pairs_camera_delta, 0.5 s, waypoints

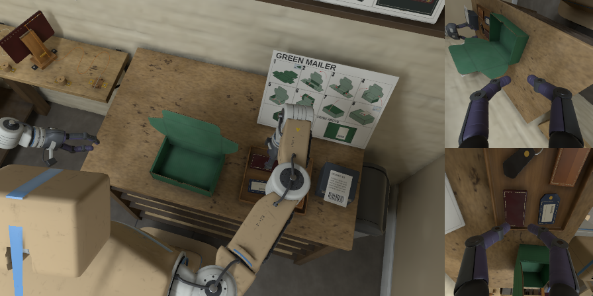R 159 32 1197, -13 37 92, -23 89 -39, 30, tips 0 -24 146, 0 23 147. L -417 -10 1109, 73 13 67, -65 42 63, 28, tips 0 23 146, 0 -22 147. Base. Camera 2073, 0 -40 -92

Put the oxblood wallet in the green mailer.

R: position x=+3 y=+0 z=+3 rotation rx=-0.1 ry=-0.1 rz=+0.1 grip=+1 thumb thumb_x=+0 thumb_y=+0 thumb_z=+0 | L: position x=+4 y=-2 z=+1 rotation rx=-0.1 ry=-0.1 rz=+0.1 grip=+1 thumb thumb_x=+0 thumb_y=+0 thumb_z=+0 index index_x=+0 index_y=+0 index_z=+0 | base forward=+0 left=+0 turn_left=+0.0
